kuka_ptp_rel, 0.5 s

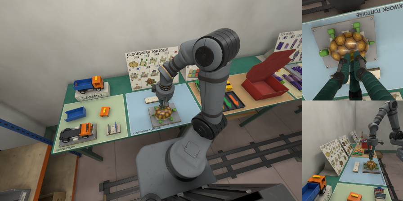R joints 53 -77 15 132 -10 38 -16, 398 -17 119, 1 0 -100, -52 86 0, 9. Torso joints 745. Base. Head -13 54. Camera 10 152 769, 57 -14 -81, -23 -97 0

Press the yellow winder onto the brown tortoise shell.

PTP_REL {A1 0.03, A2 0.07, A3 0.09, A4 -0.04, A5 0.23, A6 -0.05, A7 -0.30}
GRIP(49.3)
